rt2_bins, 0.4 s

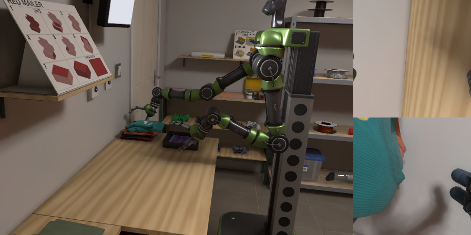R 852 -202 84, 76 46 -46, 52 1 86, 90, tips 0 -54 146, 12 53 146, -12 52 146. L 498 209 130, 93 -19 -32, -33 -1 -94, 126, tips 0 75 146, 12 -74 146, -12 -74 147. Base. Camera 239 1807 678, 16 -95 -27, -98 -17 4

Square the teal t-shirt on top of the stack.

0 125 128 127 128 130 128 96 128 133 128 128 123 128 128 123 128 128 128 128 128 128 128 0 128 128 128 128 128 128 128 128 128 128 128 128
